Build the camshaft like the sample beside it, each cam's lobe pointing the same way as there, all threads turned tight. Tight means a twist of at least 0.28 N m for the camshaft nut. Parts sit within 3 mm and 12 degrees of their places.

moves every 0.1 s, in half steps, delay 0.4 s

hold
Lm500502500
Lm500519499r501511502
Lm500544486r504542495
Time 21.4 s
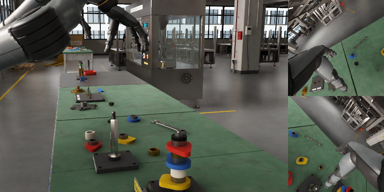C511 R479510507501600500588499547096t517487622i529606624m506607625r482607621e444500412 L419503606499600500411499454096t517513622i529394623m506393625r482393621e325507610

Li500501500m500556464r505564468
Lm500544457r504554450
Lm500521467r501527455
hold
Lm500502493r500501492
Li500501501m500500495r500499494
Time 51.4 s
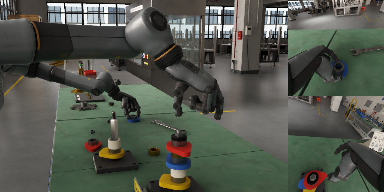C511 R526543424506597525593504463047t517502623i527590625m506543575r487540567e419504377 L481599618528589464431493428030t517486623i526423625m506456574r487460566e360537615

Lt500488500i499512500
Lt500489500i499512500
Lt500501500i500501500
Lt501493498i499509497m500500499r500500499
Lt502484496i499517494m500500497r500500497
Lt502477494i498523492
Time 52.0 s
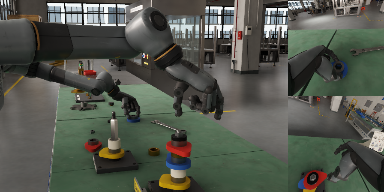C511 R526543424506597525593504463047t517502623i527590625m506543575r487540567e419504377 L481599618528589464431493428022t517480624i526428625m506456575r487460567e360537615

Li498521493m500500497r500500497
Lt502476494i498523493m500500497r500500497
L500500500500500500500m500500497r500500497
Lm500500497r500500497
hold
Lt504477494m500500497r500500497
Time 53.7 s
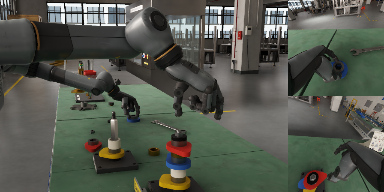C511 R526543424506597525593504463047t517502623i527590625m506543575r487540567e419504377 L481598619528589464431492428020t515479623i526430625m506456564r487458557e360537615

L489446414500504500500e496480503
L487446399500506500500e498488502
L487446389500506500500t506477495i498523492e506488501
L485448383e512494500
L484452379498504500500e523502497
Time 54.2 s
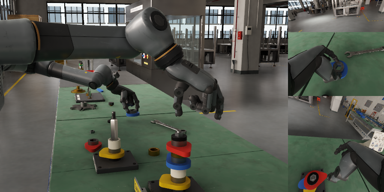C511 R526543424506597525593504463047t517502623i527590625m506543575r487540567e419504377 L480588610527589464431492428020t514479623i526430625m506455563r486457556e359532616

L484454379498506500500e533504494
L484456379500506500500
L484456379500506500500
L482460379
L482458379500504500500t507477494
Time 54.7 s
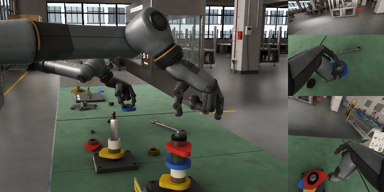C511 R526543424506597525593504463047t517502623i527590625m506543575r487540567e419504377 L476575580527589463428493431020t515479623i526430625m506455563r486457556e361531616

L482458379500506500500e579506470
L482458379e586504461
L480460380498506502500e587500453
L479462384498506502500e586496445
L480464396500506500500e578494442
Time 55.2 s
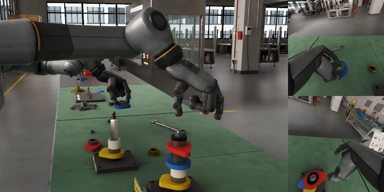C511 R526543424506597525593504463047t517502623i527590625m506543575r487540567e419504377 L471562543525589462425493434020t516479623i526430625m506455563r486457556e380535610

L482468409500506500500e566490446
L484476427498506500500e548490456
L485482446e535492466
L492490471500502500500
L497496492500502500500
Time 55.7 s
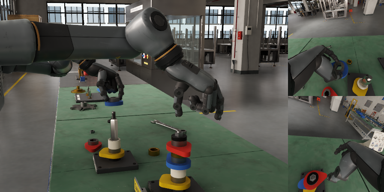C511 R526543424506597525593504463047t517502623i527590625m506543575r487540567e419504377 L467553515523589460422492438020t517479624i526430625m506455563r486457556e399535598

hold
L498496502
L500496498
L506496487502500500500
L512496473504500501500
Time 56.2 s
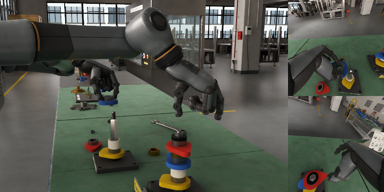C511 R526543424506597525593504463047t517502623i527590625m506543575r487540567e419504377 L464550503522589459420492440020t517479624i526430625m506455563r486457556e407533590

L515498464508502503500
L517498462510502503500
L514502468508502503500t503477494
L511504475506502503500
L506506485504502501500
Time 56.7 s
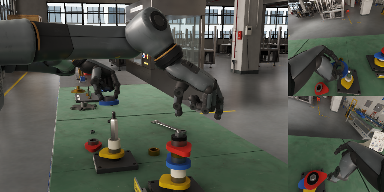C511 R526543424506597525593504463047t517502623i527590625m506543575r487540567e419504377 L466550499521590461420493440020t517479624i526430625m506455563r486457556e412532585

L503510492
L500514498500500500500
L500520500
L500522500
L500520502
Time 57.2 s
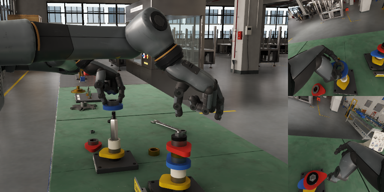C511 R526543424506597525593504463047t517502623i527590625m506543575r487540567e419504377 L469552492518592466419494441020t516479623i526430625m506455563r486457556e416530579

L498516502e497502504
L498514502t506477494e497500504
L498512500e497502504
L500516500
L500522502
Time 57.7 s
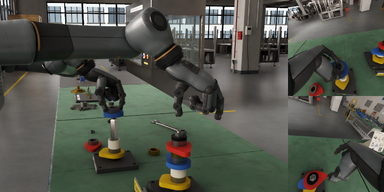C511 R526543424506597526593504463047t517502623i527590625m506543575r487540567e419504377 L470557492518592466419494441020t515479623i526430625m506455563r486457556e415533579

L498526502
L498532502
L500538500
L500540502
L498536502
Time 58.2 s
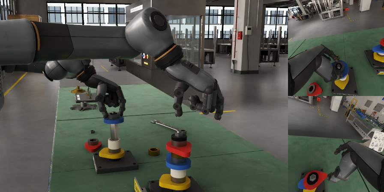C511 R526543424506597526593504463047t517502623i527590625m506543575r487540567e419504377 L470563492518592466419494441020t517479624i526430625m506455563r486457556e415534579

L500526502
L500520502e498504502
L500514502e500498502
L500508502
L500502502
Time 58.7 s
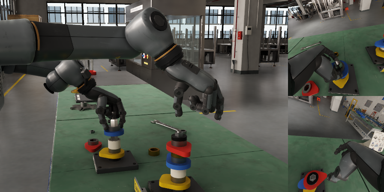C511 R526543424506597526593504463047t517502623i527590625m506543575r487540567e419504377 L469573492518592466419494441020t517479624i526430625m506455563r486457556e413539580

hold
hold
Lt502488498i499512497
Lt499500500i500501500
L500496502t500501500i500499500
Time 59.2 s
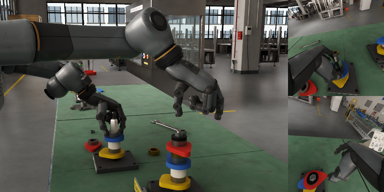C511 R526543424506597526593504463047t517502623i527590625m506543575r487540567e419504377 L469577492518592466419494441021t517480624i526430625m506455563r486457556e413540580

L499492504t500501500i500498500
L496484516t500501500i500498500
L495478534500504500500t500502500i500497500
L509476556498518500500t501507500i501492500m500501504r500502504
L529478570496532499500t500511500i501487500m500500506r500503506
L560496577496540499500t500515500i502483500m500499507r500502507e444478569
L587516572494546499500t499513500i501486500m500500506r500501506e457480549
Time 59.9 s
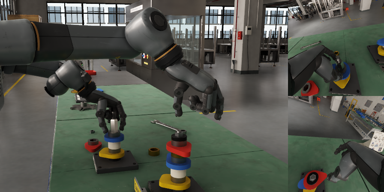C511 R526543424506596526593504463047t517502623i527590625m506543575r487540567e419504377 L469573496518592466419495442025t517483624i526427625m506455563r486457556e411538583

L603536562494546499500m500500505r500500505
L606550551494542499500m500501504
L596560539494538499500
L577562527494534497500
L554558515496528497500
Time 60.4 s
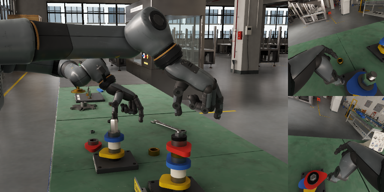C511 R526543424506597525593504463047t517502623i527590625m506543575r487540567e419504377 L483574513506591459404493472050t517499624i528409625m506455571r487460564e401534597

L535550507498520500500
L518530500
L506512497
L500502498
L498500500500500500500
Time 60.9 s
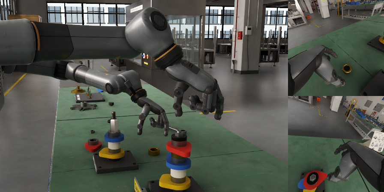C511 R526543424506597525593504463047t517502623i527590625m506543575r487540567e419504377 L503589520492589455400493504053t516501624i528407625m506456574r487460566e405537592

hold
hold
L499508490t501499500i500502500
L497516477t500493500i499508500e507500491
L494522469t501490500i499511500e508508487
L494524469t500490500i499511500e508514485
